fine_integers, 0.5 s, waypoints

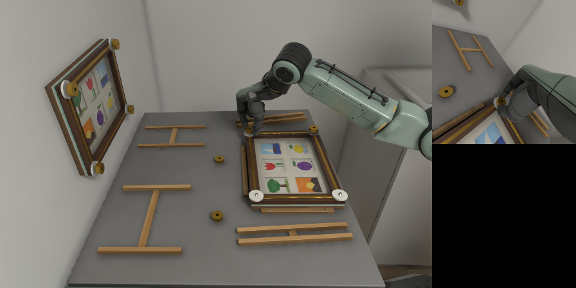R 694 214 831, 2 -1 -100, 97 -23 2, 9, tips 15 35 148, 22 73 150, 8 54 84, -14 50 75. Base. Camera 186 765 1306, 63 -52 -58, -66 -75 -4
69434,21406,83143,24432,19402,194,899,1544,3522,14785,2180,7279,14985,833,5382,8403,-1353,4956,7503,0,0,0

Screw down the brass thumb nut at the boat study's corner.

69415,21393,83233,24480,19337,192,1646,2124,3085,14787,2053,7894,14975,833,5378,8504,-1354,4955,7609,-1,1,1
